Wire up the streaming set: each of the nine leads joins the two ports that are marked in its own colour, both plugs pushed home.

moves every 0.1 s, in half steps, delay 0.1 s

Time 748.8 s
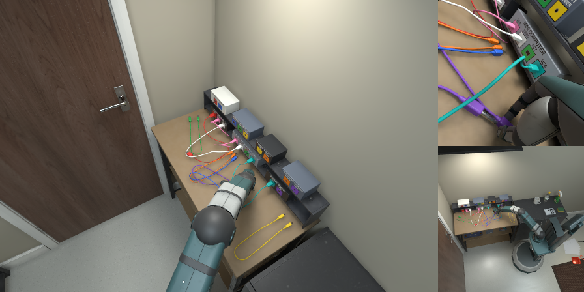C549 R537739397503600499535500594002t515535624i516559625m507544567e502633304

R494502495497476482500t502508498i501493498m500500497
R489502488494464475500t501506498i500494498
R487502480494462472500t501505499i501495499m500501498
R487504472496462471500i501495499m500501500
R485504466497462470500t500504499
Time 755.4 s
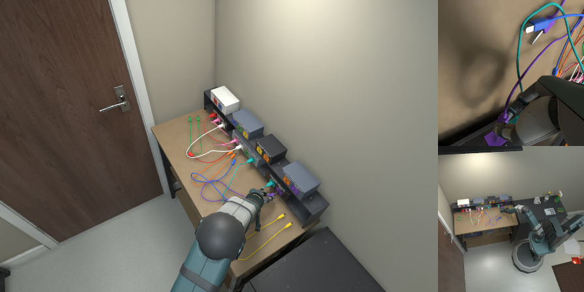C549 R561728379585539534449551569001t521536624i519559625m506545563e506621295

R500500500500500500500
Rt499518493
hold
hold
hold
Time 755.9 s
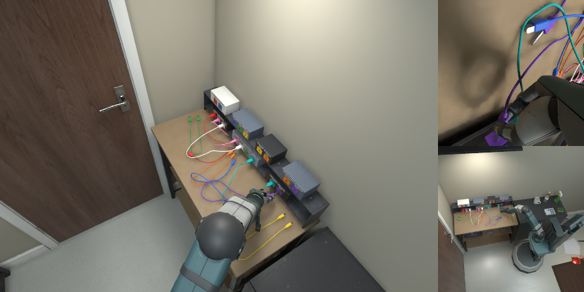C549 R561728379585539534449551569001t521536624i519559625m506545563e506621295

hold
R501498502
R499498498
R496496498493498500500
R496496501472490503500
R500494503464488505500
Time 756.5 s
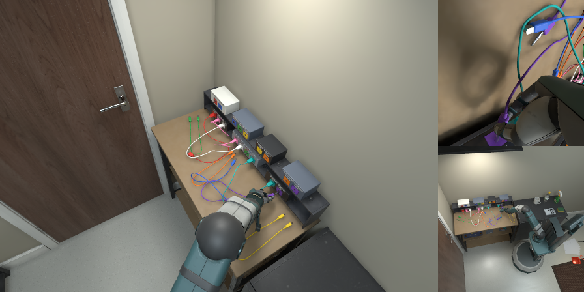C549 R561727379585541534447554566001t520536624i519559625m506545563e505620295

R502496503478492504500t499518493i500480491
R505498504
R508500504
R509500506500500500500
R509500506
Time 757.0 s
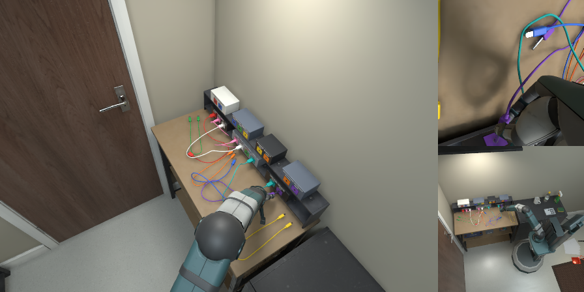C549 R562727380582547532443562555001t520536624i516559625m506545563e506620295

R508498504500500500500
R508498504t498519493i503481493
R508498504500500500500
R512498506
R513498508499500498500
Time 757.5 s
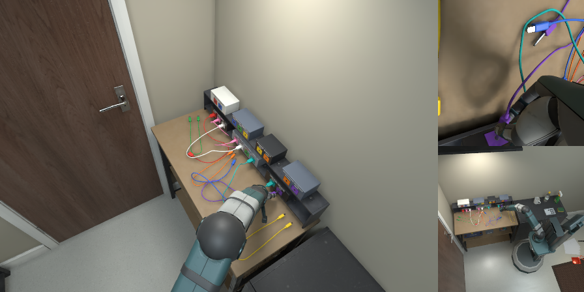C549 R563727381582548531443562554001t520537624i516559625m506545563e506622296

R513498508t497517493i504479491
R514498509
R516500511
R496500498
R492498496
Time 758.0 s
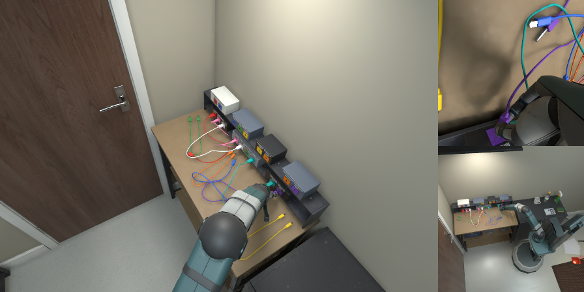C549 R565727382582548531443563554001t519536624i516559625m506545563e507622296

R496500498500500500500
hold
R496498501t497518493
hold
hold
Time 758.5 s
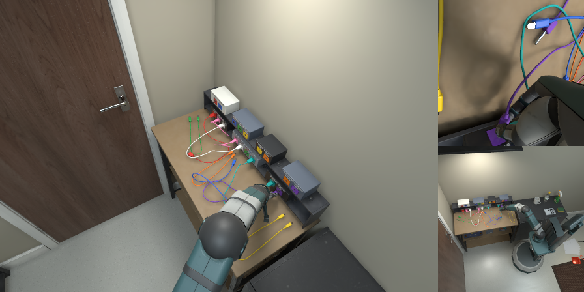C549 R565727381582548531443562554001t518536624i516559625m506545563e507622296

hold
hold
hold
Rt497522491i504476489
R497496500i505475488
R500496500t497523490
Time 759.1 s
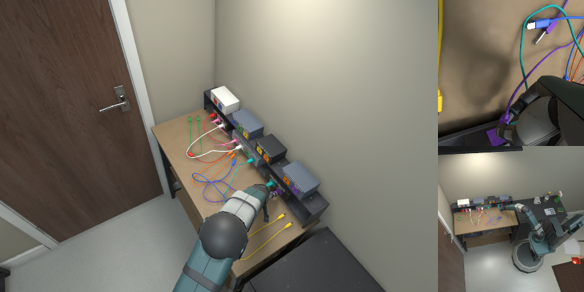C549 R565727381582548531443562554001t517536624i517559625m506545563e507622296

R501498502i503474488
Rt499522491
R502496503502500499500
hold
R504498505
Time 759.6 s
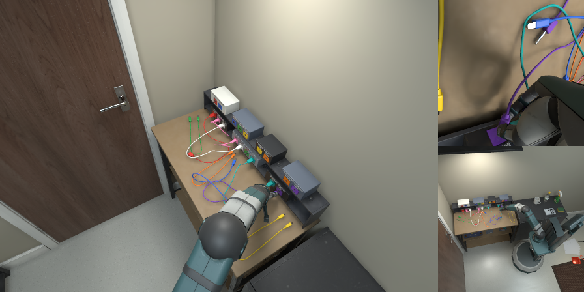C549 R565727381582547531444562554000t516537623i517559625m506545563e507622296

hold
R506496505
hold
R508496507
hold
R509498508
hold
R512496509
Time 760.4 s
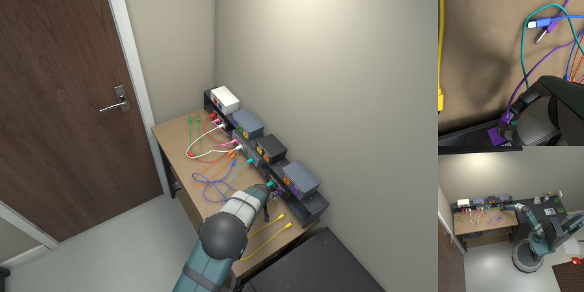C549 R565727381582547531444563554000t516537623i517560625m506545563e507623296

hold
R512498509
R513498510502502499500
hold
R512496509
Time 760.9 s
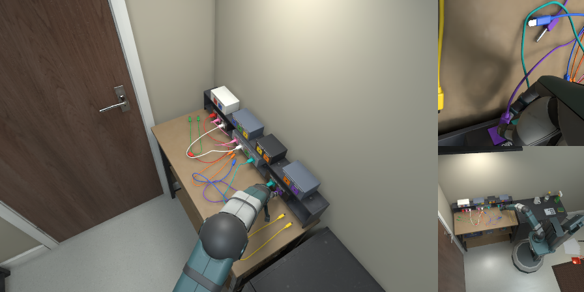C549 R566727382582548531444562554000t516538623i517560625m506545563e507623296

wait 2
Rt500525489i505468483
R513496510t501528486i506465480
Rt501529486i506464480
R513496510
R512496509
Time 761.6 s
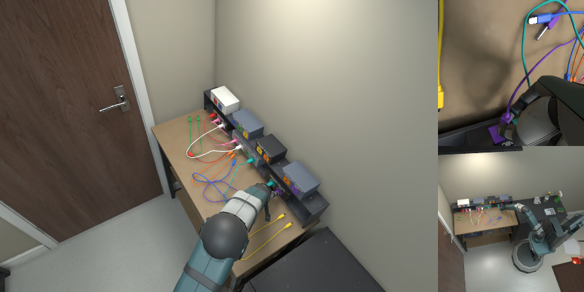C549 R567727382583548530444562554000t517538623i516560625m506545563e508624296

R512496509
R512496509
R513496508
hold
R510496507
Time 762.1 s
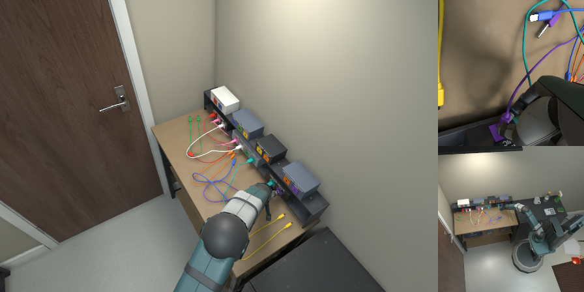C549 R567727383583547530444562555000t517538623i516560625m506545563e508624296

R510496507
R510496507
R510496507
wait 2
R504496502
R500496500t499522490i505472486
R498496501t500508498i502490497
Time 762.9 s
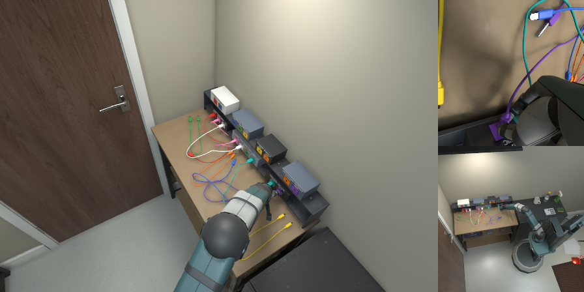C549 R567727383583547530444562555000t516538623i516560625m506545563e508624296

Rt500499500i500501500
R500494500500500500500t500497500i499503500
R497494500t500495500i499504500
R490492497t499491500i499505499m500499505
R482488493500498500500t499493501i500504499m500499504
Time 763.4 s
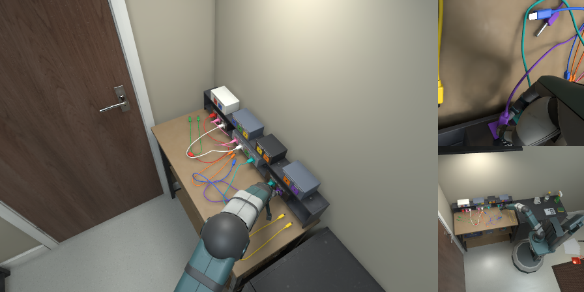C549 R567726383583547531444562555008t516532623i515566626m506545564e507623296

R473478490500496500500t499495501m500499508
R462468486501498502500t499493501i500504500m500500505
R451458481506506508500
R447454479509516516500m500500502
R452456486516528525500m500500502
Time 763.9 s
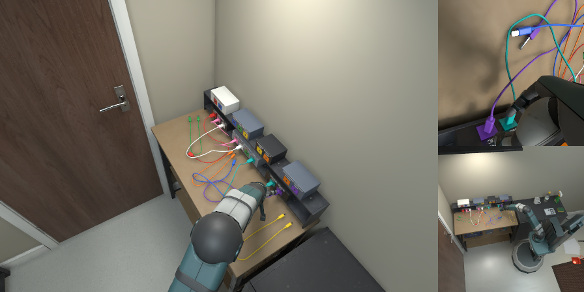C549 R557718379581550531443558558019t515523625i515571625m506544571e501612290

R460460493522538533500m500500502
R464464499523544538500m500500502
R468468501524546539500
R474472502525548541500
R478476504524548542500m500500501
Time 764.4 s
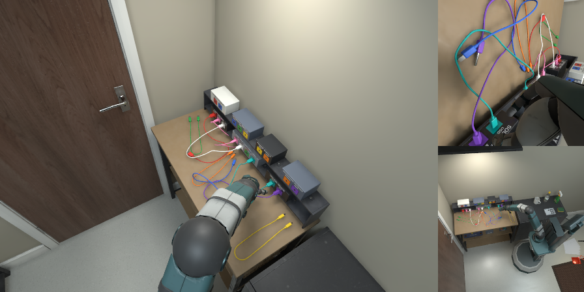C549 R547709377570570514456526586020t515522625i515571625m506544573e496605285

R480478507524546542500
R482480506525548541500
R484482505527548542500
R485482506527546542500
R486486508527546542500
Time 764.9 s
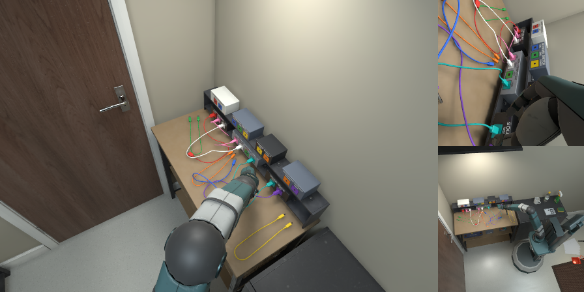C549 R541704378542591508496493600020t515522625i515571625m507543574e495602282

R486488505527546542500
R488490504525544544500
R489492506525544544500
R489496506528544544500
R489498506528544544500
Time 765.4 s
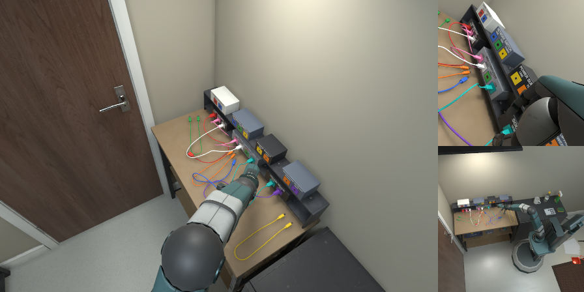C549 R536702380508598520543478588020t515522625i515571625m507543574e494601280

R489500506528542544500
R489504506526540545500
R490508507525538544500
R490512507524534539500
R490516507521530534500
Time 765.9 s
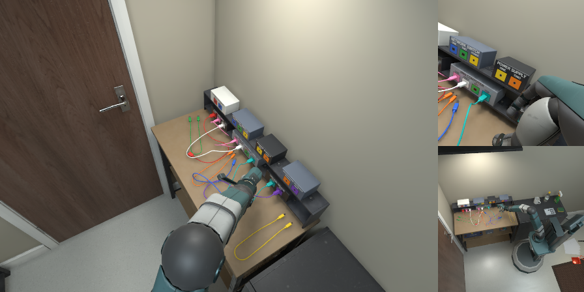C549 R532702383482587546580486559020t515522625i515571625m507543574e494602282

R492522509518526531500
R493534510515520526500
R493538510512514519500
R495526506
R498508501502502503500
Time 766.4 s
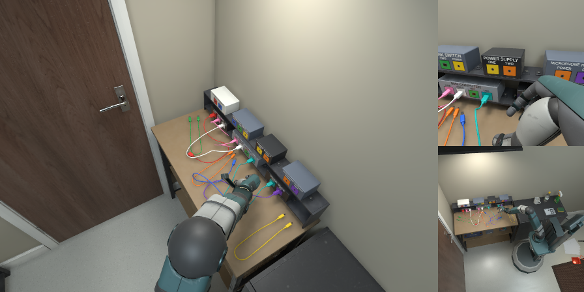C549 R529709386472574562591500541020t515522625i515571625m507543574e496606287

hold
hold
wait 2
R498500501
R497500500
hold
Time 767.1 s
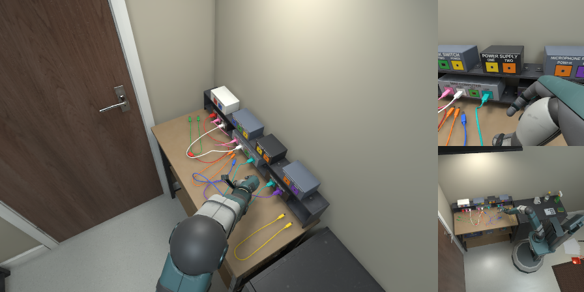C549 R529710386472573562591500541020t515522625i515571625m507543574e496606287

hold
hold
B502500500
B508500500
B516500500
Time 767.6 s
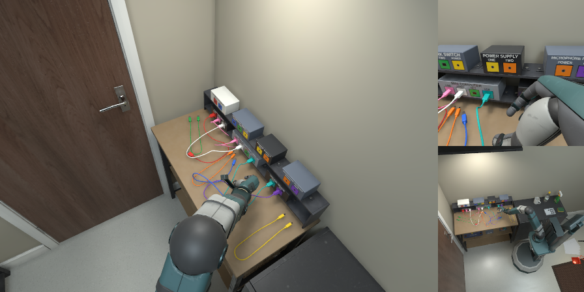C549 R529710386472573562591500541020t515522625i515571625m507543574e495606288

B524500500
B533500500
B540500500
B547500500
B553500500
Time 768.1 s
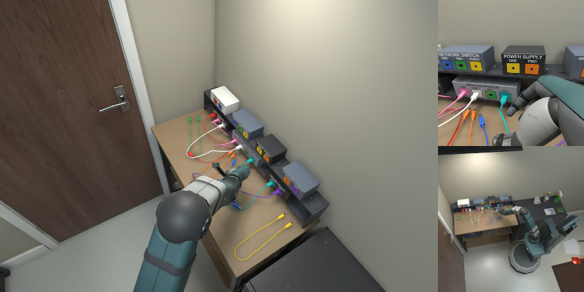C549 R519710403472573562591500541020t515522625i515571625m507543574e485606304

B558500500
B563500499
B567500499
B569500499
B570500499
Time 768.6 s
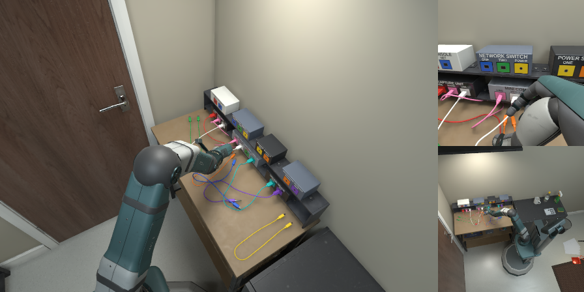C549 R501710432472573562591500541020t515522625i515571625m507543574e467606333

B570500499
B569500500
B568500500
B565500500
B561500499
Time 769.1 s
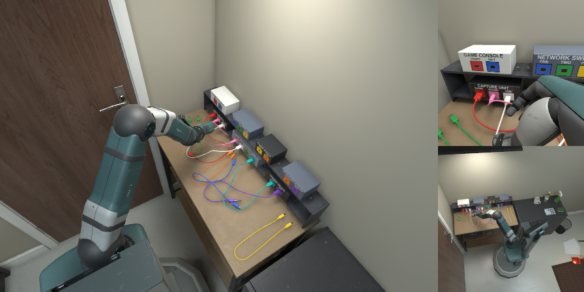C549 R480710467472573562591500541020t515522625i515571625m507543574e447606365

B556500499
B551500499
B545500500
B538500500
B530500500
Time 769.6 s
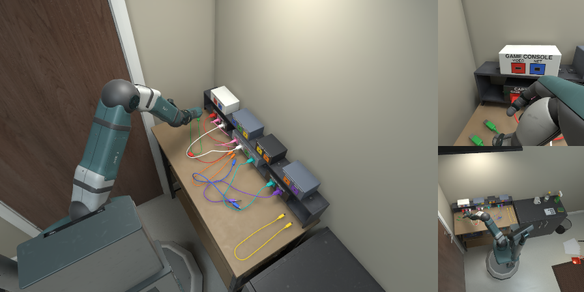C549 R468710487473573562591500540020t515522625i515571625m507543574e434606388

B522500500
B513500500
hold
hold
hold
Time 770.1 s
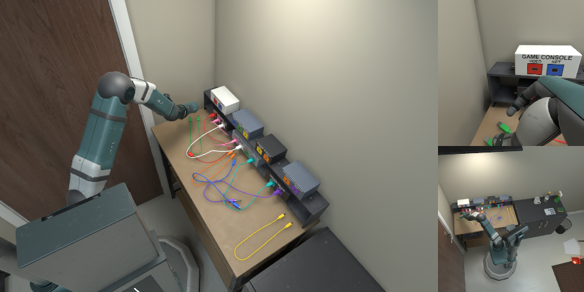C549 R465710492473573562591500540020t515522625i515571625m507543574e430606393

hold
hold
hold
R509522506500502500500
R518544511501504502500
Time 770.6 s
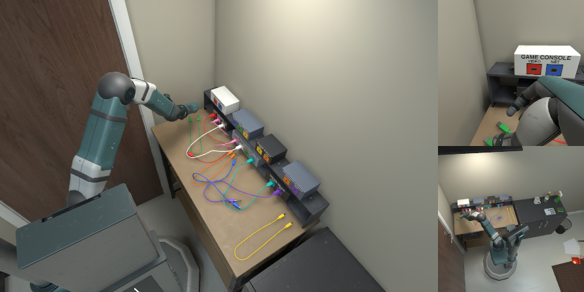C549 R465711492473573562592500540020t515522625i515571625m507543574e431608394

R519554516
R512552513
R507546510502500499500
R505536506
R502520503
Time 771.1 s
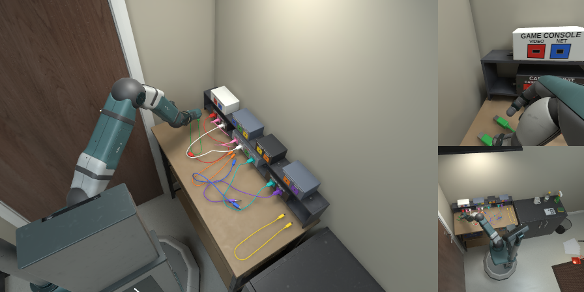C549 R468724496473572563592500539020t515522625i515571625m507543574e435617402

R501506502
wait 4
R502500499
hold
hold
hold
R493516518500498500500
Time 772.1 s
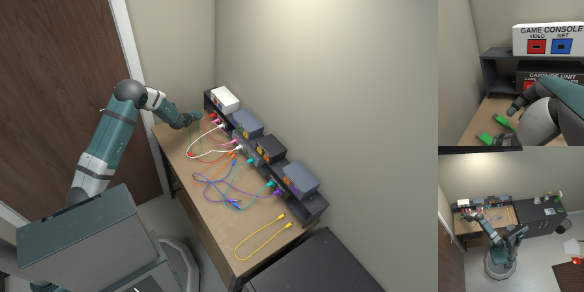C549 R469725496473572564592500539020t515522625i515571625m507543574e435618402

R485536534500496500500
R483546538500496500500
R487546532500496500500
R490540523
R494534512500498500500
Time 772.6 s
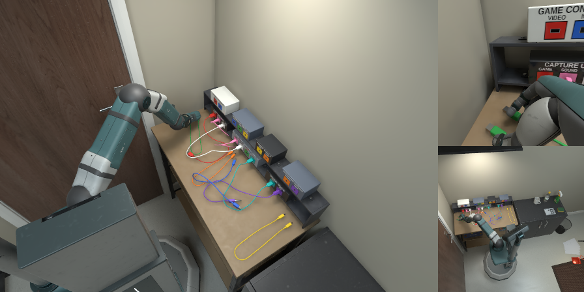C549 R465735504471573562591500542020t515522625i515571625m507543574e435629409

R496526505
R500518503
hold
R500504497
Rt499506500i500496500
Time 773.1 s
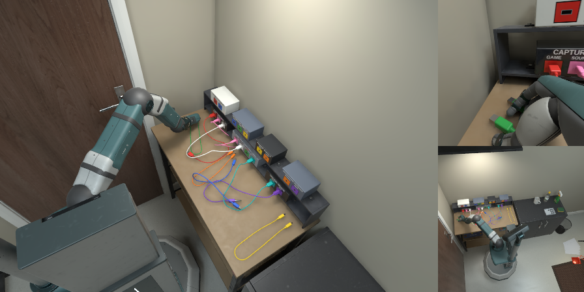C549 R465740505471572562591500542020t516523625i515571625m507543574e436632411

Rt499505500
Rt499506500
Rt499506499i500496500
Ri500496500
Rt499505500i500496500
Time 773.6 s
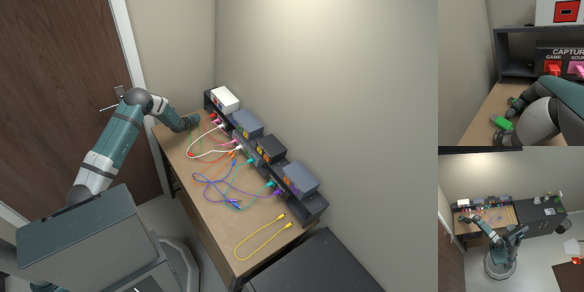C549 R465740505471572562591500542010t516530624i516566625m507543574e436632411

Rt499503500i500495500
Rt499503500i500495500
Rt499505500i500495500
Ri500495500
Rt499500500i500498500
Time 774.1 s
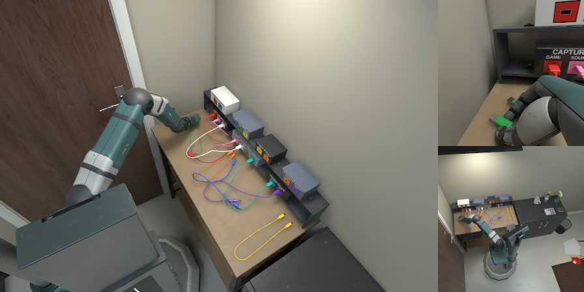C549 R465740505471572563591500542004t516533625i516562626m507544574e436632411

Rt499508497i501491497m500500499
Rt501516493i503483493m500500497
Rt501523491i504478491
R500502500m500500497
Rt501519493i502482492m500500497
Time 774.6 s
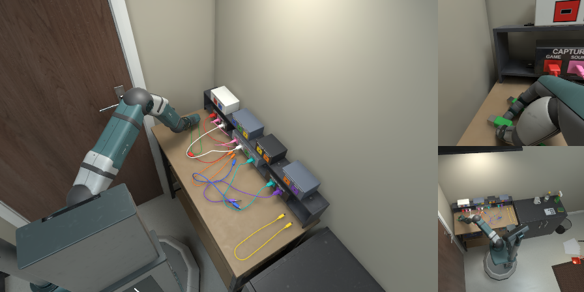C549 R464740505471572562591500542001t516535624i519559625m507544571e436632411

Rt501521492i500479491m500500497
Rt502521492m500500497
Rm500500497
R500498500m500500497
R500482500
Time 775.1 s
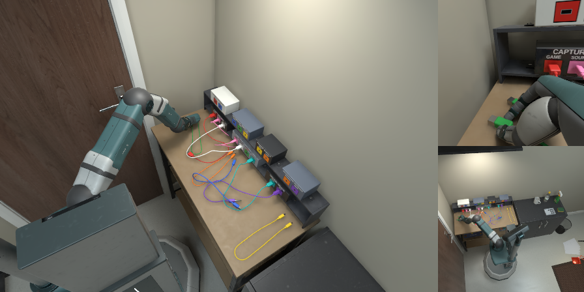C549 R464740505471573562591500543001t516535624i516559625m507544566e436632411

R498460501t502518493i503482493m500500497
R497436502500498497500t502511496i502489496m500500497
R498420504t502508497i502491497m500501498
R496406505498496497500t502509498m500501498
R495394506498494494500i501491497
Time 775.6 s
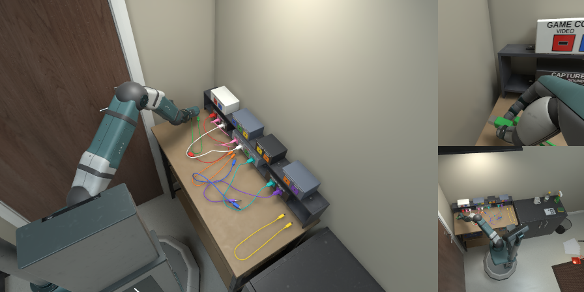C549 R464722506471573562590499544003t516534624i516560625m507545563e433620405

R494390505497492492500
R494388505496492491500
R494386505497490490500
R494386502496490488500
R493386500495490486500
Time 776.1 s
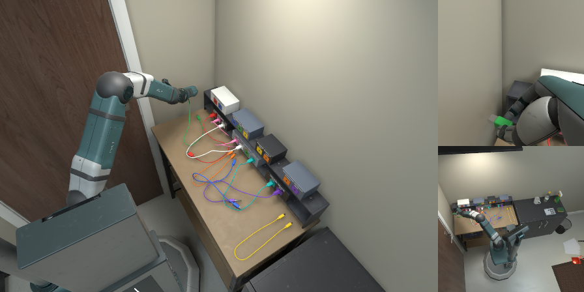C549 R463692506473578557585492551003t516534624i516560625m507545562e427605392

R493386500493488488500
R494386499492488486500
R493386498492486483500
R494388495491484482500
R494386492490484483500
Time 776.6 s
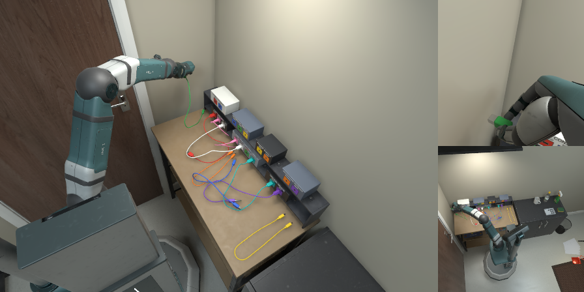C549 R461658505480586547575483563003t516534624i516560625m507545562e423596381

R494388489488484481500
R495388486486480478500
R494388485485478476500
R494388479482476476500
R494392472480474473500
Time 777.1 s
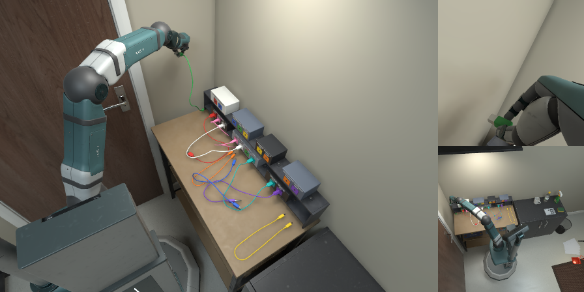C549 R461631500490594533559479578003t516534624i516560625m507545562e420592376

R493398468478472471500
R494414465478472474500
R492432463478472477500t501511497i502490497
R492452466480474480500t501513496i502488496
R493468470482478483500t502515495i503485495
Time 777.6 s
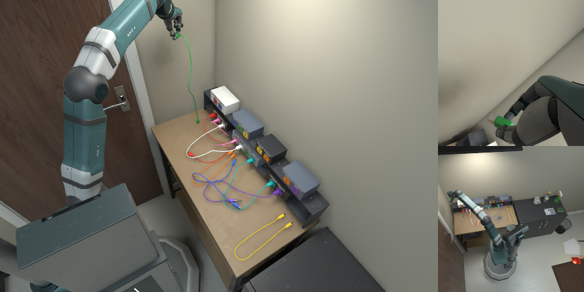C549 R459609489509599512530486594003t516535624i516560625m507545562e421593377

R494480475486482488500t502513495i502487495
R494488479490486490500t501509497i501491497
R496494488
R498498497497498500500
R500500500
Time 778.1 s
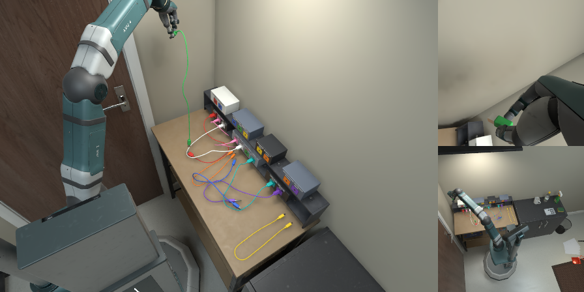C549 R459606485514599507522490597003t516535624i516560625m507545562e420593377

hold
hold
hold
hold
hold
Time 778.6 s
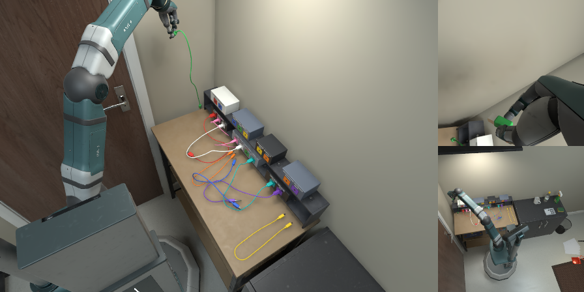C549 R459607485514599506522491597003t516535624i516560625m507545562e420593377

hold
R500500500
hold
hold
hold
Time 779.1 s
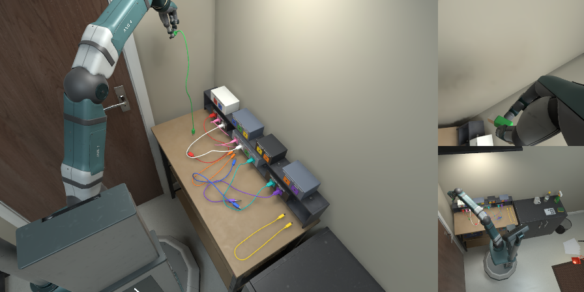C549 R459607485513599506522491597003t516535624i516560625m507545562e420593377

hold
hold
hold
hold
hold
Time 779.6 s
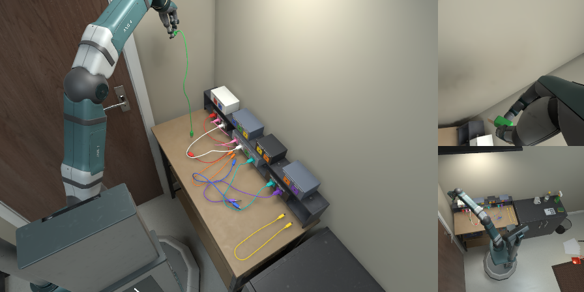C549 R459607485513599506522491597003t516535624i516560625m507545562e420593377

hold
hold
hold
hold
hold
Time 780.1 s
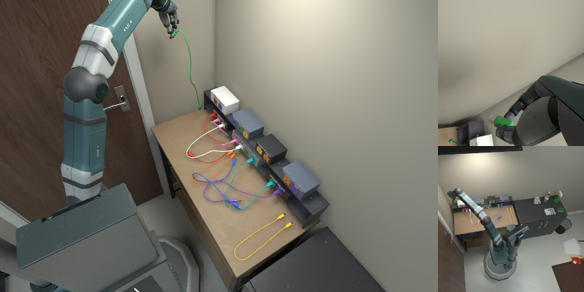C549 R459607485513599506522491597003t516535624i516560625m507545562e420593377

hold
hold
hold
hold
hold
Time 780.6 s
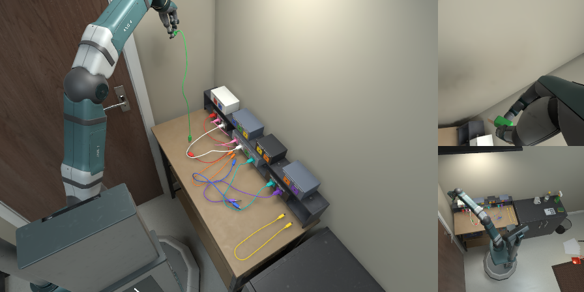C549 R459607485513599506522491597003t516535624i516560625m507545562e420593377

hold
hold
hold
hold
hold
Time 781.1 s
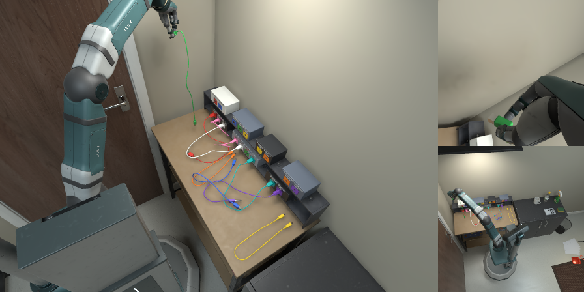C549 R459607485513599506522491597003t516535624i516560625m507545562e420593377

hold
hold
hold
hold
hold
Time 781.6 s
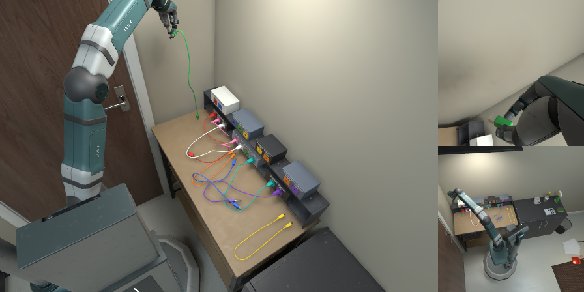C549 R459607485513599506522491597003t516535624i516560625m507545562e420593377

hold
hold
hold
hold
hold
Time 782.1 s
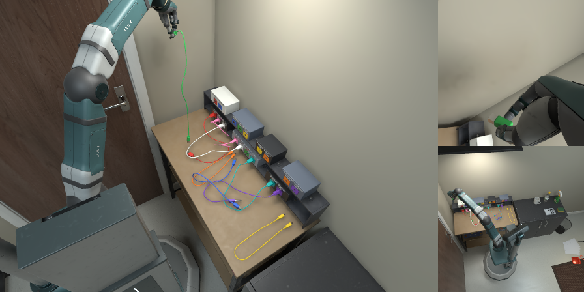C549 R459607485513599506522491597003t516535624i516560625m507545562e420593377

hold
hold
hold
hold
hold
